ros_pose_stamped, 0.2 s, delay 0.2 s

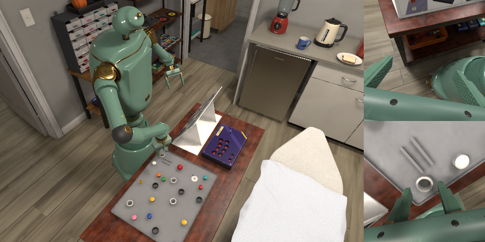R 343 -220 767, 0 0 -100, -59 -81 0, 46. L 209 353 849, 49 -41 -77, -65 -76 0, 110. Base. Camera 740 -1016 1930, -23 67 -71, 93 35 3
right_pose: {position: {x: 0.3432, y: -0.2204, z: 0.7670}, orientation: {x: 0.951, y: -0.309, z: -0.002, w: 0.001}}
right_gripper: {position: 0.0460}
left_pose: {position: {x: 0.2088, y: 0.3525, z: 0.8488}, orientation: {x: 0.883, y: -0.324, z: 0.320, w: 0.117}}
left_gripper: {position: 0.1100}
base: {forward: 0.0000, left: 0.0000, turn_left: 0.000}

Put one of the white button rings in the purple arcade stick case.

right_pose: {position: {x: 0.3429, y: -0.2210, z: 0.7454}, orientation: {x: 0.951, y: -0.309, z: -0.002, w: 0.001}}
left_pose: {position: {x: 0.2091, y: 0.3523, z: 0.8489}, orientation: {x: 0.883, y: -0.324, z: 0.320, w: 0.117}}
base: {forward: -0.0001, left: 0.0000, turn_left: 0.000}
